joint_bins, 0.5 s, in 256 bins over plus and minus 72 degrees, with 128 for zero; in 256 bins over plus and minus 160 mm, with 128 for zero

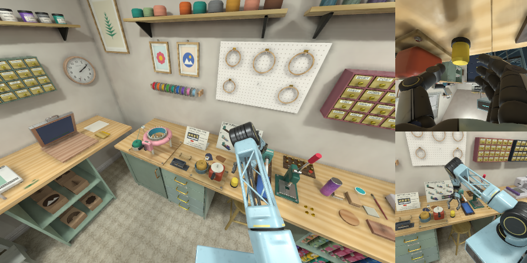R joints -9 70 -37 79 50 94 92, 680 -30 97, -51 51 -69, -71 -70 1, 73, tips 0 -49 176, 30 47 178, 0 47 178, -30 47 178. Torso joints 600. Base. Camera 27 214 967, 80 9 -59, 12 -99 0

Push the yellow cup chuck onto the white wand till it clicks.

128 129 129 129 129 125 127 106 128 133 128 128 125 128 128 124 128 128 125 128 128 128 128 128
